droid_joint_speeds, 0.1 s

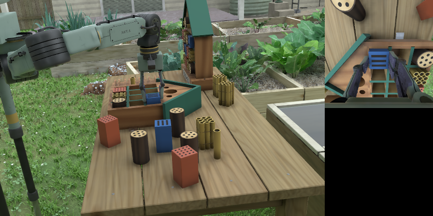R joints 64 106 -84 110 107 -91 -43, 680 -54 105, 0 0 -100, -100 0 0, 48. Torso joints 618. Base. Camera 638 -1190 505, 6 93 -37, 99 -9 -7

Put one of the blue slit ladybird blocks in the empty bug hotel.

[0.00, -0.02, -0.02, 0.01, -0.02, 0.01, 0.01, 0.68, 0.000, 0.000, 0.000, 0.00]
